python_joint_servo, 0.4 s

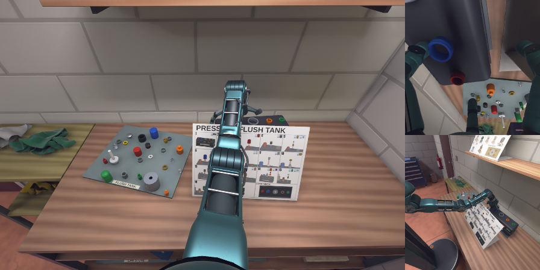R joints 11 63 51 -10 -76 -149, 718 -120 152, 9 16 -98, -77 63 3, 134, tips 0 -73 154, 66 38 153, -66 38 153. Torso joints 628. Base. Camera 113 0 696, 71 0 -70, 0 -100 0
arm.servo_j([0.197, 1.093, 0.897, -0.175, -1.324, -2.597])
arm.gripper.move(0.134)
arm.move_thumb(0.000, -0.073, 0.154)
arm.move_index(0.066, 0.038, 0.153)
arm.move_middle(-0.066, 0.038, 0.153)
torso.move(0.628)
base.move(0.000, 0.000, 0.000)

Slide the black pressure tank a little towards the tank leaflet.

arm.servo_j([0.177, 1.158, 0.788, -0.221, -1.290, -2.570])
arm.gripper.move(0.127)
arm.move_thumb(0.000, -0.062, 0.155)
arm.move_index(0.067, 0.039, 0.152)
arm.move_middle(-0.067, 0.039, 0.152)
